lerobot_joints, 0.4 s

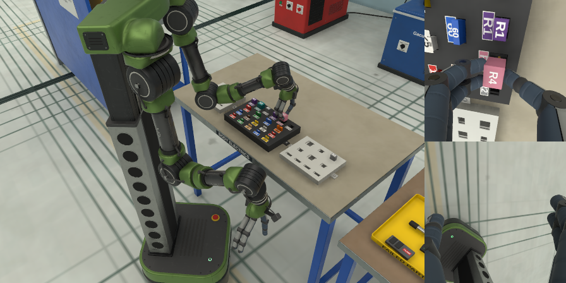R joints 31 -2 122 14 -110 98, 379 -445 77, -14 -44 -89, -57 -70 43, 126, tips 0 -75 146, 12 74 147, -12 74 147. L joints -4 6 112 -23 -95 -139, 503 218 75, -11 -10 -99, 72 68 -14, 17, tips 0 16 144, 12 -18 146, -12 -18 146. Torso joints 685. Base. Camera 394 -1098 1080, -13 74 -66, 99 11 -7
{"right_j1.pos": 31.4, "right_j2.pos": -2.4, "right_j3.pos": 121.9, "right_j4.pos": 14.3, "right_j5.pos": -109.6, "right_j6.pos": 98.4, "right_grip.pos": 100, "right_thumb_x.pos": 0.0, "right_thumb_y.pos": -74.9, "right_thumb_z.pos": 145.6, "right_index_x.pos": 11.5, "right_index_y.pos": 73.7, "right_index_z.pos": 146.7, "right_middle_x.pos": -11.5, "right_middle_y.pos": 73.7, "right_middle_z.pos": 146.7, "left_j1.pos": -4.2, "left_j2.pos": 5.9, "left_j3.pos": 112.4, "left_j4.pos": -23.1, "left_j5.pos": -95.4, "left_j6.pos": -139.1, "left_grip.pos": 13, "left_thumb_x.pos": 0.0, "left_thumb_y.pos": 15.7, "left_thumb_z.pos": 143.5, "left_index_x.pos": 11.5, "left_index_y.pos": -18.0, "left_index_z.pos": 146.1, "left_middle_x.pos": -11.5, "left_middle_y.pos": -18.3, "left_middle_z.pos": 146.0, "t1.pos": 685.1, "forward.pos": 0.0, "left.pos": 0.0, "turn_left.pos": 0.0}

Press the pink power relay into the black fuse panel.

{"right_j1.pos": 31.3, "right_j2.pos": -2.3, "right_j3.pos": 121.8, "right_j4.pos": 14.2, "right_j5.pos": -109.6, "right_j6.pos": 98.5, "right_grip.pos": 100, "right_thumb_x.pos": 0.0, "right_thumb_y.pos": -74.8, "right_thumb_z.pos": 145.6, "right_index_x.pos": 11.5, "right_index_y.pos": 73.6, "right_index_z.pos": 146.8, "right_middle_x.pos": -11.5, "right_middle_y.pos": 73.6, "right_middle_z.pos": 146.8, "left_j1.pos": -4.1, "left_j2.pos": 4.4, "left_j3.pos": 109.6, "left_j4.pos": -23.0, "left_j5.pos": -91.4, "left_j6.pos": -137.4, "left_grip.pos": 2, "left_thumb_x.pos": 0.0, "left_thumb_y.pos": -20.3, "left_thumb_z.pos": 120.5, "left_index_x.pos": 11.5, "left_index_y.pos": 17.0, "left_index_z.pos": 127.2, "left_middle_x.pos": -11.5, "left_middle_y.pos": 15.6, "left_middle_z.pos": 127.1, "t1.pos": 685.0, "forward.pos": 0.0, "left.pos": 0.0, "turn_left.pos": 0.0}
